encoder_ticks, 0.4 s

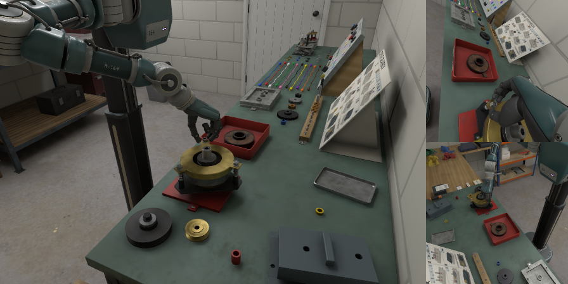R joints 86 82 -117 128 67 -30 4, 380 -201 123, -1 0 -100, 66 75 -1, 21, tips 15 29 124, 24 65 125, 7 65 126, -10 40 66, -22 39 59. Torso joints 826. Base. Camera 713 -848 534, -37 78 -51, 91 42 -2
3031,2980,713,3509,2810,1706,2092,21,15,29,124,24,65,125,7,65,126,-10,40,66,-22,39,59,826,0,0,2048

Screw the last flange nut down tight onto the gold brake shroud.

3038,2923,742,3393,3274,1600,1420,22,14,28,124,24,65,125,7,65,126,-10,41,66,-21,39,59,826,0,0,2048
